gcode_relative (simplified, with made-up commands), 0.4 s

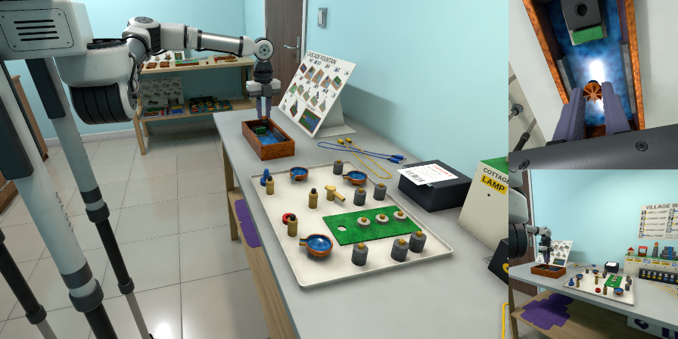R 705 277 912, -1 0 -100, 100 -8 -1, 20. Base. Camera 315 -689 1262, 29 83 -48, 93 -35 -4

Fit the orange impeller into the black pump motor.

G91 G1 X8.5 Y69.7 Z-30.6 A0.0 B0.0 C0.0 S0.0
